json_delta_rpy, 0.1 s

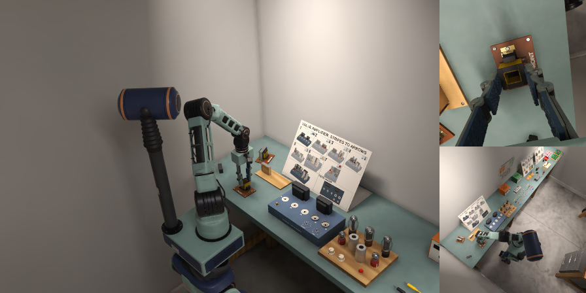R 422 225 67, 0 0 -100, -100 6 0, 39. Base. Camera -714 -1066 1420, 51 66 -55, 74 -66 -10

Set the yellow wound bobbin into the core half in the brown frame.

{"arm": {"position": {"x": 0.1, "y": 0.1, "z": -2.0}, "grip": 0.24}}
